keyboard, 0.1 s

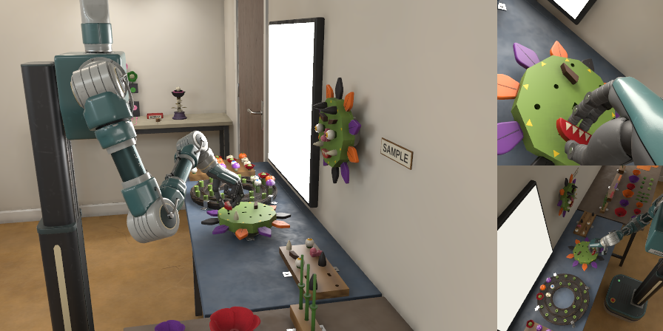R -71 519 1356, -1 100 -1, 98 1 19, 16, tips 15 31 124, 24 61 126, 6 63 125, -10 42 56, -22 41 51. Base. Camera 626, 0 28 96, 100 1 0

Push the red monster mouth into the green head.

> x15
